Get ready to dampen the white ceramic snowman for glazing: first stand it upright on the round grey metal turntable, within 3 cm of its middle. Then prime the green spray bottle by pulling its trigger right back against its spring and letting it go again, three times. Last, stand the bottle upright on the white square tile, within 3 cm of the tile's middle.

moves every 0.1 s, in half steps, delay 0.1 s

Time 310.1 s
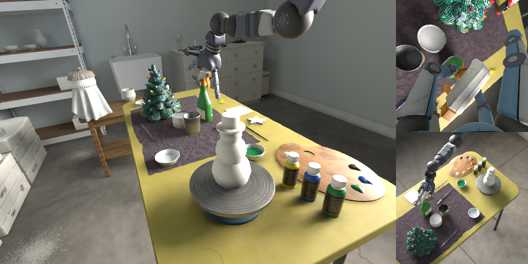C527 R502555479471588538580500560026t500482646i599500641m500523645r398500639e561500402

Ri494500503r504500502
Ri494500503r504500502
R501498502i495500502r505500502
hold
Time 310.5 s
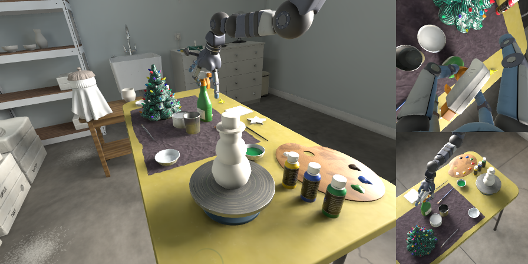C527 R502555479471588538580500560026t500482646i592500644m500523645r403500642e561500402

Rr505500502
R500498500r504500502
hold
R502484499
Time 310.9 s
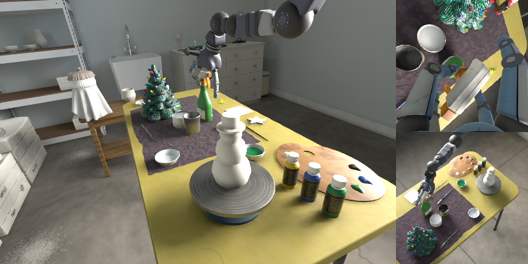C527 R503555479471588538580500560026t500482646i589500645m500523645r409500644e561500402

R503462501500502500500
R518446510501506502500
R545440520501510502500
R569456526500514500500
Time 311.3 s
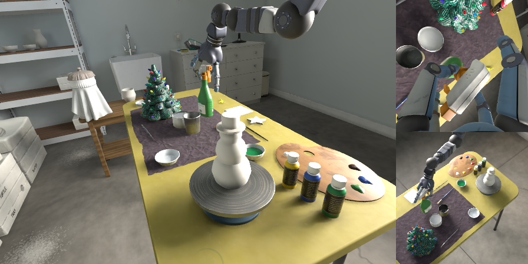C527 R505547480472588539581500558026t500482646i589500645m498523645r410500645e561501402

R580480531500518500500m504461473
R586496534500520500500
R589500535499520498500
R586500535499520498500
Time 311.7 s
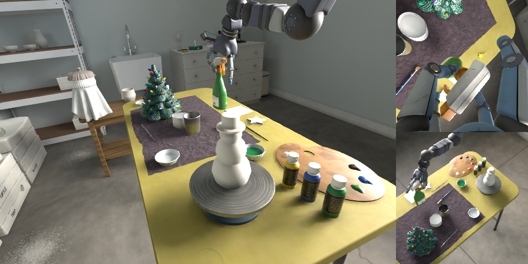C527 R523543487477588542588500547026t500482646i589500645m499523645r410500645e567502402

R582500535502520499500
R574504530502518499500
R561512524500514500500
R545520517500510500500
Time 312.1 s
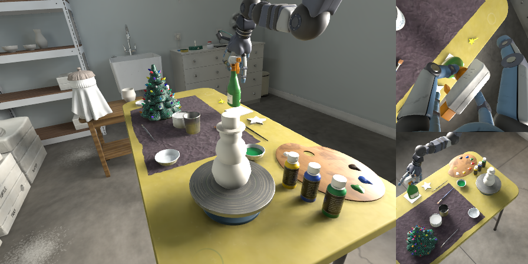C527 R540545493484588545594500534026t500482646i589500645m499523645r410500645e572502403

R525528511502506499500
R507524503
R502512499
hold
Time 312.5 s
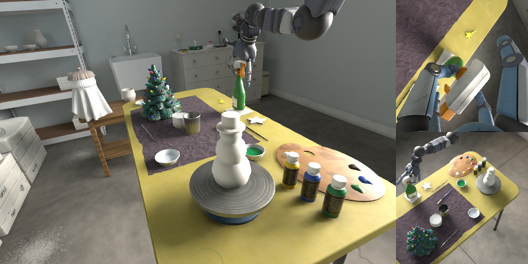C527 R544550495486588546595500531026t500482646i589500645m499523645r410500645e574503403

hold
R498496501
R498498501
R500502500
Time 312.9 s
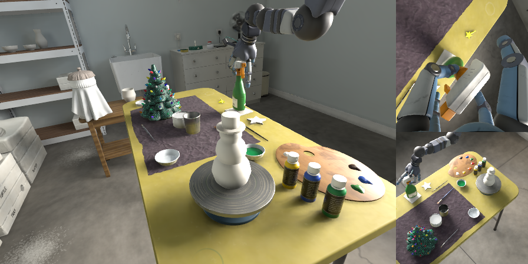C527 R544550495486588546595500531026t500482646i589500645m499523645r410500645e574503403

R500506500
R500508500
R501506502
R501506502
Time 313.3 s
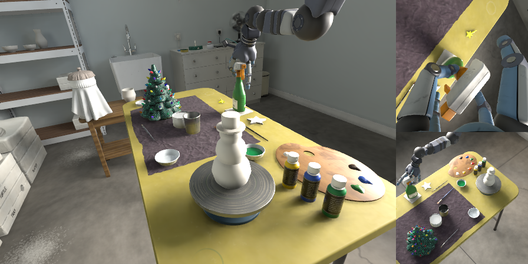C527 R544552495486588546595500531026t500482646i589500645m499523645r410500645e574503403

R500504500
Rt499527483m503461473
hold
hold
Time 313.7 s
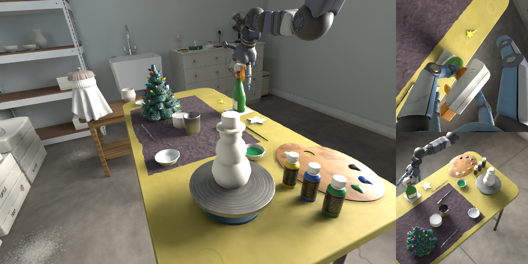C527 R544553495486588546595500531026t500482646i589500645m500523645r410500645e574503403

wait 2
R500500500t500515493m502478489
Rt500499500m500499500
Rm500501500
R502498499
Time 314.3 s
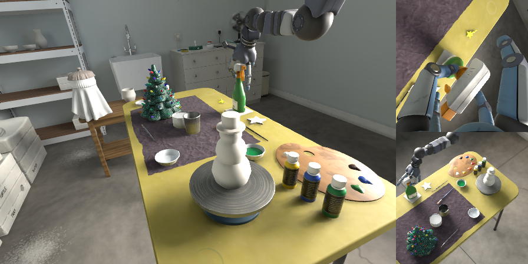C527 R544553495486588546595500531027t500481646i589500645m500524646r410500645e574503403

Rt500500499m500500499
R501498497m500500499
R501498497t500496500i502500499m500504500r498500499
R501498497t500488500i512500494m500510500r487500493
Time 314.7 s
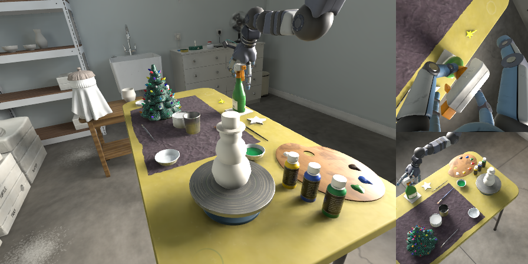C527 R544553495486588546595500531031t500479646i589500645m500526646r410500645e574503403

R502498499t500485501i517500491m500513501r486500492
R501496497t500486501i514500492m500513501r486500492
R501488495t500488500i513500491m500512500r487500491
R502478492t500489500i510500492m500512500r489500492
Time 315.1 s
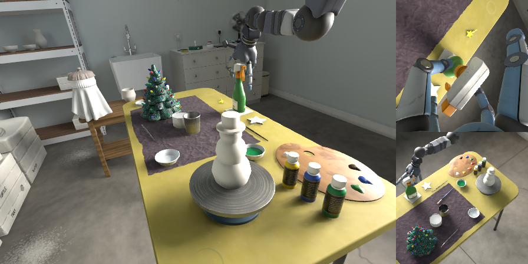C527 R545552495486588546595500531057t500464647i604500638m500537646r397500638e574503402

R506460482t500489500m500512500r493500494
R510442473i504500496m500508500
R511436468m500503500r499500499
R509436469
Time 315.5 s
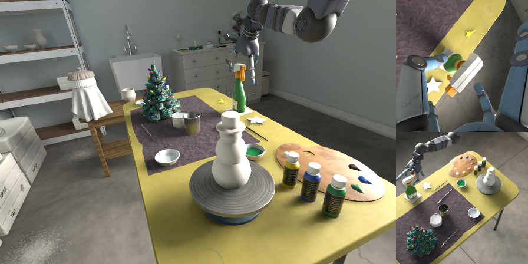C527 R546544491485587546595500531083t500451647i613500630m500551647r388500632e575504400

R510440473
R509450476r496500497
R505460481498500501500
R503468486r498500498
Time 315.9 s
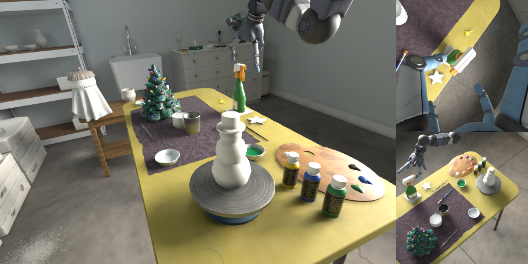C527 R548531485486587546595500531085t500450647i614500629m500551646r387500631e575505398

R503482493
R501494497
R500500500
hold
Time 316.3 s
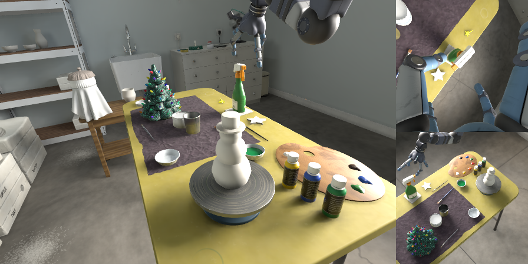C527 R548527483485588546595500531085t500450647i614500629m500551646r385500629e575505398

hold
hold
hold
hold
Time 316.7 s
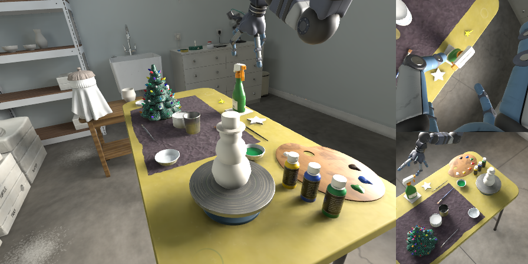C527 R548527483485588546595500531085t500450647i614500629m500551646r385500629e575505399

hold
hold
hold
hold
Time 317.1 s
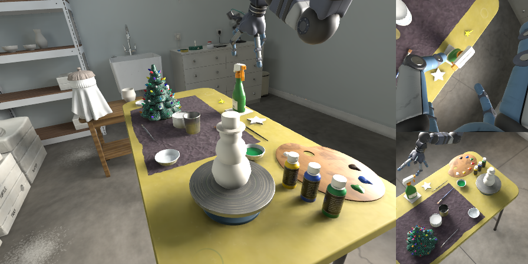C527 R548527483485588546595500531085t500450647i614500629m500551646r385500629e575505399

done
